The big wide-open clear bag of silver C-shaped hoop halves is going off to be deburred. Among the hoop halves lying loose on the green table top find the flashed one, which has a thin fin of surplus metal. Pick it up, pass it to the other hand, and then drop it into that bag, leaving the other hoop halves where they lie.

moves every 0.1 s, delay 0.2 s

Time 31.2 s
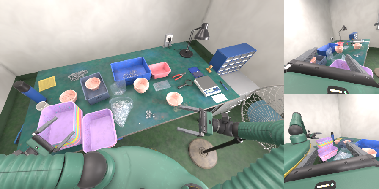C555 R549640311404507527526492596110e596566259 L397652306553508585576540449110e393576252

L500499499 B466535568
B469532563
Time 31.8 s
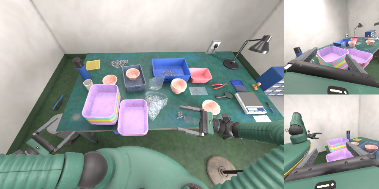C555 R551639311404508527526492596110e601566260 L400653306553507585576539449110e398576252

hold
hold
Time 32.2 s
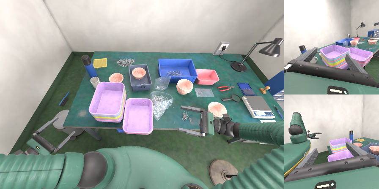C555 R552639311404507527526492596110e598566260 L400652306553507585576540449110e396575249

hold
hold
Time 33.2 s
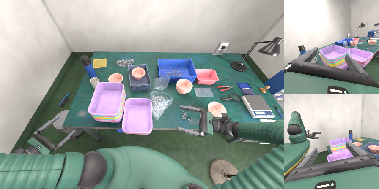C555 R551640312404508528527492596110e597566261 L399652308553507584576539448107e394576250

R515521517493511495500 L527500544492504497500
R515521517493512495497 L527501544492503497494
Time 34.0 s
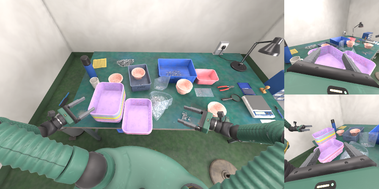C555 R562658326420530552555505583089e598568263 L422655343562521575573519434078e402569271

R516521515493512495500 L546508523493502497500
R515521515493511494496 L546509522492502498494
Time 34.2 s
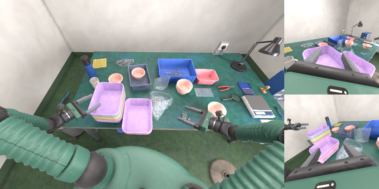C555 R565663329425535556562507578085e597568264 L431656350565524572572513431073e404567276

R515521515493511494500 L546509522492503498500
R516521515493512494496 L547509521492503497495
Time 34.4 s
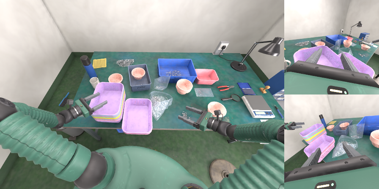C555 R568668333431541560569509572081e597569265 L441659355567526570571508430067e406568281

R516521515493512494500 L548509517492503497500
R515521514492511494496 L550509513492503497494
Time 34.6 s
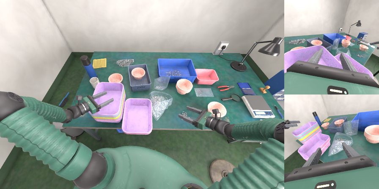C555 R571673336438546563574509566077e596569266 L450661360569529566569502428062e409568285

R515520514492511495500 L551508507493503498500
R516521514493512495496 L552508502493503498495
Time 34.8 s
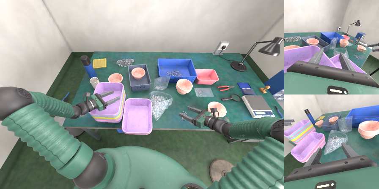C555 R574676339444551565579509561077e596570267 L458663363571531564568497426062e411569290

R515521514493512494500 L553508499493503497500
R516520514493512494496 L553508497493503497495
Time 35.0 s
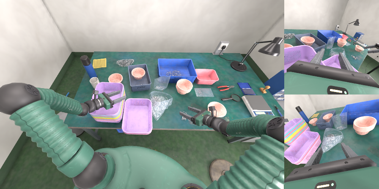C555 R578682343453558566585510552069e595571269 L472665365573533560565491425051e414570294

R516520514493511494500 L552508497493503498500
R516520513493511494497 L552508497492503498495
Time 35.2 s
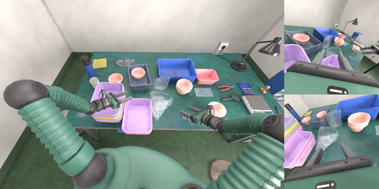C555 R581687346461563567589509544065e594572271 L483667365575534556563485424046e417571299

R514518512493511494500 L552509494492503497500
R512515509493512494496 L551510491493502497494
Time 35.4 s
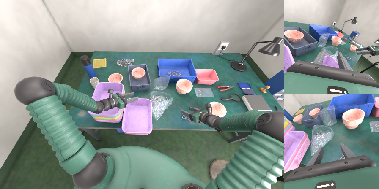C555 R583690349466566567592508538065e593573274 L491669365577536554562482424046e420573303

R510512507493512494500 L549512486493503498500
R509510506493511495500 L548513482493503498495e518517521
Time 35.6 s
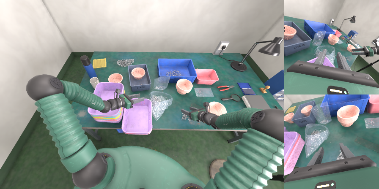C556 R587695352476572565596505529058e591575276 L505672364579537549559474424035e424575308

R509512507494509496500 L546514478493503497500
R509516509496506497500 L546514476493503497495
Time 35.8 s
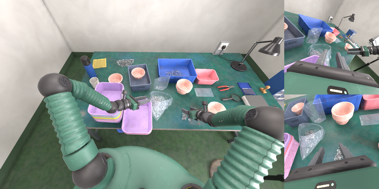C556 R589698354485576563598503520058e588575279 L515675361581538545557470424030e428578312

R508521511498503498500 L545515476493503498500
R508524512499502499497 L546515476493503498495
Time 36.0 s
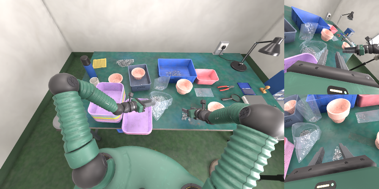C555 R591701356490579561599501514058e586576281 L525678356582538541555464424025e432582317

R505526512500501499497 L546515475493503497500
R501526510 L544514476493502497500
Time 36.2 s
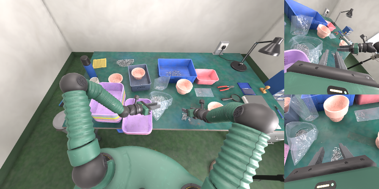C556 R592706358492580560599500513058e586580284 L534682351584539538552460425020e437586321

R499522507 L535512480495502498500
R499515504 L525508485496502499500
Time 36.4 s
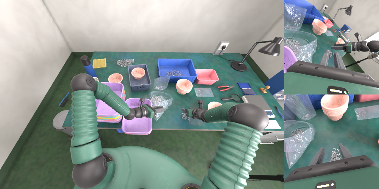C556 R593712361493580559599500512055e586586287 L544685346586539534550454426020e443591324

R499507502 L513503491
L503499496499500500497
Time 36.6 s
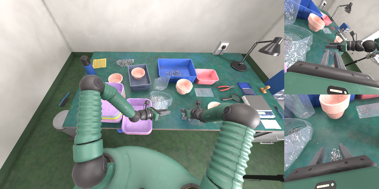C556 R593717362493580559599500512055e585591290 L551688343587539531548451427020e449595327

L499498499500500500497
hold
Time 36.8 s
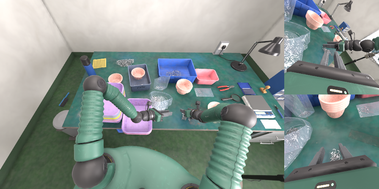C556 R593719363493580560599500512055e585593291 L553689341587539530548450428020e451596327

hold
hold
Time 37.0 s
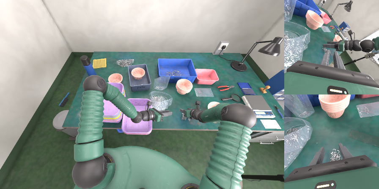C556 R593718363493580560599500512055e585593291 L553689341587539530548450428017e452596328

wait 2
L499498499
R499497498 L498497499
hold
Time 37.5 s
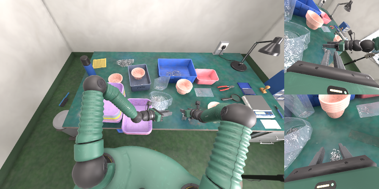C556 R593718363493580560599500512055e585593291 L553689342587540530548450428017e452596327

R499497499
R499498499
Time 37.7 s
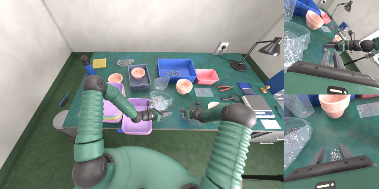C556 R593718362493580560599500512055e585593291 L553688341587540530548450428017e451596327

hold
hold
R499501499500499500465
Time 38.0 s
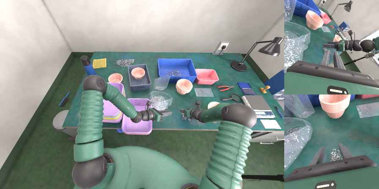C556 R593718362493580560599500512055e585592291 L553688341587540530548450428017e451596327

R498504499
R498508499500499500500
R497511499500499500500
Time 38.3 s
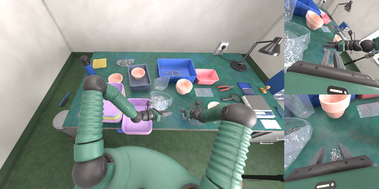C556 R593718362493580560599500513053e585593291 L553688341587539530548450428017e451596327

R497512499500498501500
R497511499501498500500
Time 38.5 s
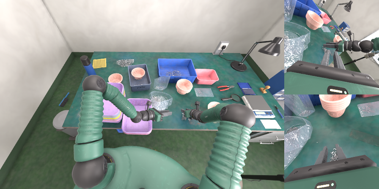C556 R592719362492580559599500513031e585594291 L553688342587540530548450428017e451596327

R498509499501499500500
R498506500500499500500
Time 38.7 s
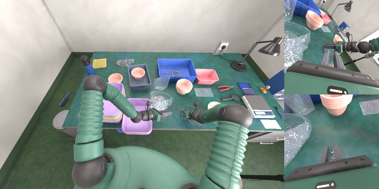C556 R592723362491580559599500515020e586597292 L553688341587540530548450428017e451596327

hold
hold
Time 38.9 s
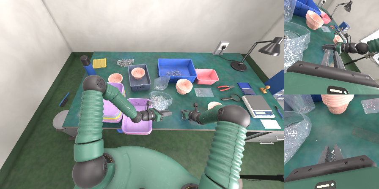C556 R591725362490580560599500516020e585599293 L553688341587540530548450428017e451596327

R499498499
hold
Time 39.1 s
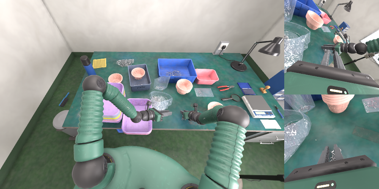C556 R591726362490580559599500516020e586600293 L553688341587540530548450428017e451596327

hold
R500500499
R500502499
R499504499
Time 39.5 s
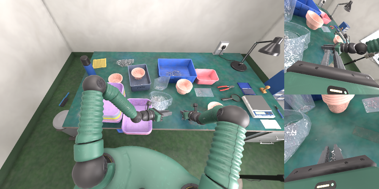C556 R591726362490580559599500516020e586600293 L553688341587540530548450428017e451596327

R499503499501500500500
R499502499
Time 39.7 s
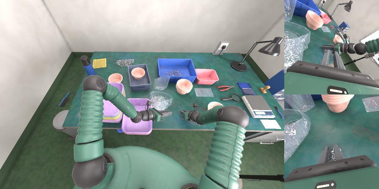C556 R591727362490580559599500516020e586600293 L553688341587540530548450428017e451596327

R500500499
hold
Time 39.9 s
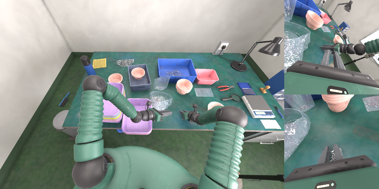C556 R591728363490579560599500516020e586601293 L553688341587540530548450428017e451596327

hold
R500500499500500500497
hold
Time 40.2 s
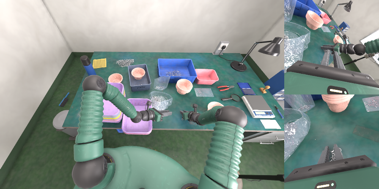C555 R591728363490579560599500516020e586602294 L553688342587539530548450428017e452596328

R499500499499500500497
hold
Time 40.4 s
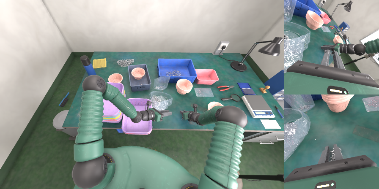C555 R591728363490579560599500516017e586602294 L553688342587539530548450428017e452596328

R498500499500500500497
hold
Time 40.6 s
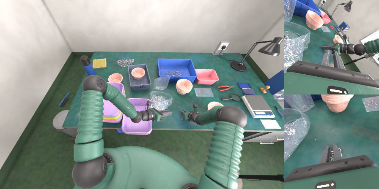C555 R591728363490580560599500516014e586602294 L553688342587539530548450428017e451596328

hold
hold
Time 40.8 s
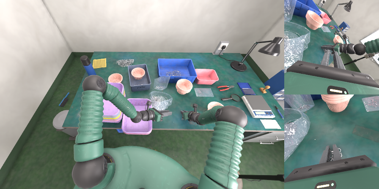C555 R591728363490580560599500516013e586602294 L553688342587540530548450428017e451596328

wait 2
R499493499 L503500503
R499486499 L506501507
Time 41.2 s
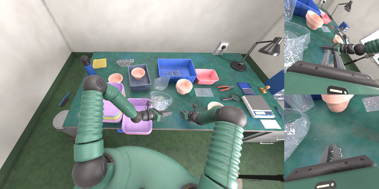C555 R591728363490579560599500516013e585602294 L553688342587539530548450428017e451596328

R499476501 L510502511
R497471502 L512504514
